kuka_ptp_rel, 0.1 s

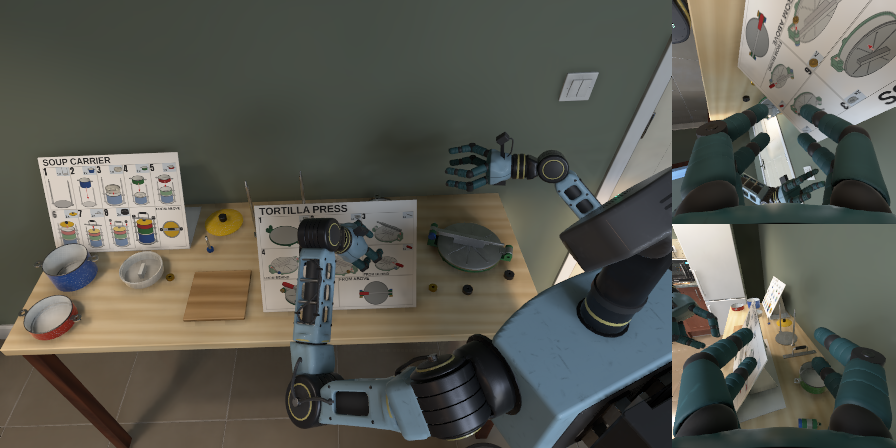R joints 25 36 -11 113 78 -51 65, 573 -131 358, 63 75 -18, 77 -64 0, 63, tips 19 -40 131, 19 39 132, -19 40 131, -19 -40 131. L joints 35 35 -18 108 74 -89 -146, 513 134 255, 26 -62 -74, 95 3 31, 32, tips 18 24 131, 19 -24 131, -19 -24 131, -19 24 131. Torso joints 739. Base. Camera -139 482 1080, 65 -27 -71, -42 -91 -4

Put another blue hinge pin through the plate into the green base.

R: PTP_REL {A1 -0.11, A2 0.06, A3 0.10, A4 0.13, A5 0.05, A6 0.00, A7 0.02}
R: GRIP(63.1)
L: PTP_REL {A1 -0.03, A2 0.02, A3 0.01, A4 0.16, A5 -0.02, A6 -0.02, A7 0.10}
L: GRIP(31.3)
SET_base({forward 9.0, left 27.8, turn_left -1.08})
